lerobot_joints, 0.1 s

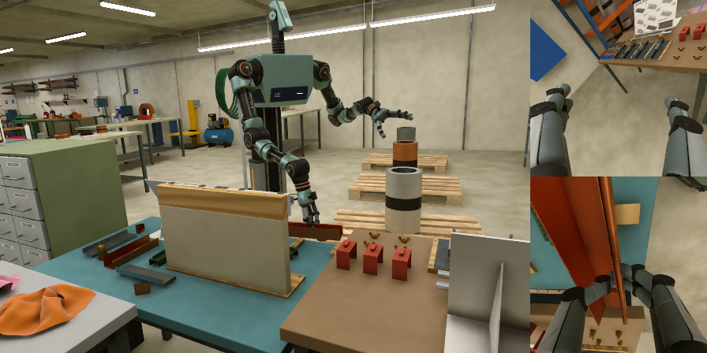R joints 17 2 61 6 -64 -121, 558 -244 90, 26 6 -97, -46 88 -7, 0, tips 0 -7 144, 12 6 145, -12 7 145. L joints -15 35 130 17 -42 76, 536 288 426, 91 -14 -39, -34 -79 -52, 126, tips 0 75 145, 12 -74 147, -12 -74 147. Torso joints 878. Base. Camera 1572 -1095 614, -82 52 -23, 55 83 -6
{"right_j1.pos": 17.2, "right_j2.pos": 2.3, "right_j3.pos": 61.2, "right_j4.pos": 6.3, "right_j5.pos": -63.6, "right_j6.pos": -120.6, "right_grip.pos": 0, "right_thumb_x.pos": 0.0, "right_thumb_y.pos": -6.8, "right_thumb_z.pos": 143.6, "right_index_x.pos": 11.5, "right_index_y.pos": 6.5, "right_index_z.pos": 145.0, "right_middle_x.pos": -11.5, "right_middle_y.pos": 7.4, "right_middle_z.pos": 145.0, "left_j1.pos": -15.4, "left_j2.pos": 35.5, "left_j3.pos": 129.8, "left_j4.pos": 16.5, "left_j5.pos": -42.4, "left_j6.pos": 76.0, "left_grip.pos": 100, "left_thumb_x.pos": 0.0, "left_thumb_y.pos": 75.1, "left_thumb_z.pos": 145.5, "left_index_x.pos": 11.5, "left_index_y.pos": -74.1, "left_index_z.pos": 146.5, "left_middle_x.pos": -11.5, "left_middle_y.pos": -74.1, "left_middle_z.pos": 146.5, "t1.pos": 877.7, "forward.pos": 0.0, "left.pos": 0.0, "turn_left.pos": 0.0}

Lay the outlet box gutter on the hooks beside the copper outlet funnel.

{"right_j1.pos": 16.8, "right_j2.pos": 5.5, "right_j3.pos": 67.3, "right_j4.pos": 9.3, "right_j5.pos": -69.4, "right_j6.pos": -121.2, "right_grip.pos": 0, "right_thumb_x.pos": 0.0, "right_thumb_y.pos": 12.8, "right_thumb_z.pos": 131.6, "right_index_x.pos": 11.5, "right_index_y.pos": -10.4, "right_index_z.pos": 136.2, "right_middle_x.pos": -11.5, "right_middle_y.pos": -6.7, "right_middle_z.pos": 138.0, "left_j1.pos": -15.4, "left_j2.pos": 35.5, "left_j3.pos": 129.8, "left_j4.pos": 16.5, "left_j5.pos": -42.4, "left_j6.pos": 76.1, "left_grip.pos": 100, "left_thumb_x.pos": 0.0, "left_thumb_y.pos": 75.2, "left_thumb_z.pos": 145.4, "left_index_x.pos": 11.5, "left_index_y.pos": -74.1, "left_index_z.pos": 146.5, "left_middle_x.pos": -11.5, "left_middle_y.pos": -74.1, "left_middle_z.pos": 146.5, "t1.pos": 877.8, "forward.pos": 0.0, "left.pos": -0.2, "turn_left.pos": 0.0}
